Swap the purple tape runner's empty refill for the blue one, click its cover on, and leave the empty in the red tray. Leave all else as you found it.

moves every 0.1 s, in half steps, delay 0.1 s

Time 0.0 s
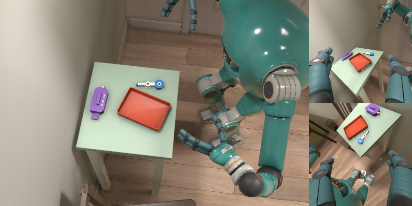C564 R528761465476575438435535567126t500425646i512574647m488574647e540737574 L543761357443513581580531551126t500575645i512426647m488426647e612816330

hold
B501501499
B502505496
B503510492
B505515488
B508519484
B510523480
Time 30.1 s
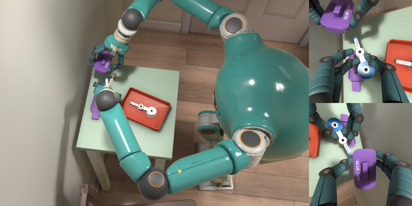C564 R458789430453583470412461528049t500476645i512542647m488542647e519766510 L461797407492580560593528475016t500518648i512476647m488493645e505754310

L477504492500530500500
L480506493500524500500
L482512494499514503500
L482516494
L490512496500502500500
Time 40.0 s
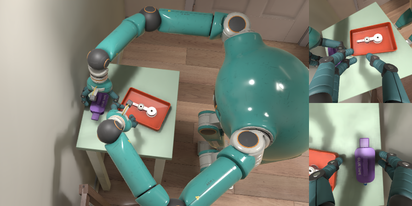C564 R456802398495598480402499519087t500448646i512552647m488551646e501766468 L481786379514578560583523450025t500522649i512476647m488484646e519754287

R545464544499504518500
R557470554498504520500
R563472556499504522500
R557474552500504520500
R549478544500504515500
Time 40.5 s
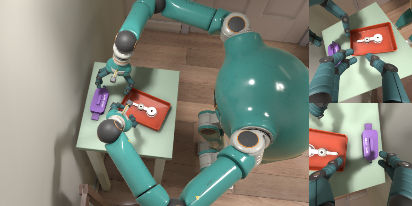C564 R469792411476595479405481523087t500448646i512552647m488551646e506762487 L481786379514578560583523450025t500522649i512476647m488484646e519755287

R536482535498502512500
R525488524499502509500
R515494515
hold
hold
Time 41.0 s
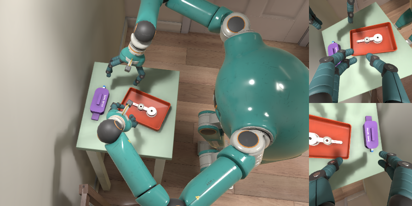C564 R477789418467592480407472525087t500448646i512552647m488551646e512761499 L481786379514578560583523450025t500522649i512476647m488484646e519755287

hold
hold
hold
hold
hold
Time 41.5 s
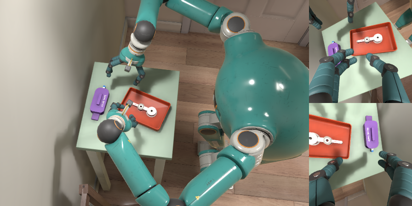C564 R477789418467592480407473525087t500448646i512552647m488551646e512761499 L481786379514578560583523450025t500522649i512476647m488484646e519754287

hold
hold
hold
hold
hold
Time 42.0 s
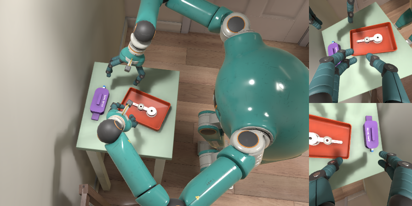C564 R477789418467592480407473525087t500448646i512552647m488551646e512761499 L481786379514578560583523450025t500522649i512476647m488484646e519754287

done
